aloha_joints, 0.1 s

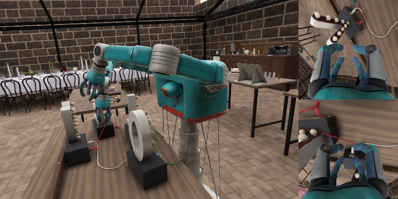R joints 105 41 -103 93 100 -73 27, 494 -148 171, 10 -16 -98, 75 66 -3, 37, tips 0 -25 123, 25 0 123, 0 25 123, -26 0 123. L joints 105 39 -75 81 -84 69 -112, 564 23 355, 38 -32 -87, -92 -10 -37, 36, tips 0 25 123, 25 0 123, 0 -25 123, -25 0 123. Torso joints 454. Base. Camera 645 900 546, -38 -88 -27, -91 41 -8
[1.840, 0.685, -1.312, 1.406, -1.474, 1.208, -1.953, 0.29, 0.000, 0.025, 0.123, 0.025, 0.000, 0.123, 0.000, -0.025, 0.123, -0.025, 0.000, 0.123, 1.835, 0.708, -1.794, 1.620, 1.748, -1.270, 0.479, 0.29, 0.000, -0.025, 0.123, 0.025, 0.000, 0.123, 0.000, 0.025, 0.123, -0.026, 0.000, 0.123, 0.454, 0.000, 0.000, 0.000]

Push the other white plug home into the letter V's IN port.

[1.869, 0.769, -1.315, 1.528, -1.402, 1.337, -1.925, 0.29, 0.000, 0.025, 0.123, 0.025, 0.000, 0.123, 0.000, -0.025, 0.123, -0.026, 0.000, 0.123, 1.910, 0.811, -1.747, 1.770, 1.802, -1.298, 0.531, 0.29, 0.000, -0.025, 0.123, 0.025, 0.000, 0.123, 0.000, 0.025, 0.123, -0.026, 0.000, 0.123, 0.454, 0.000, 0.000, 0.000]
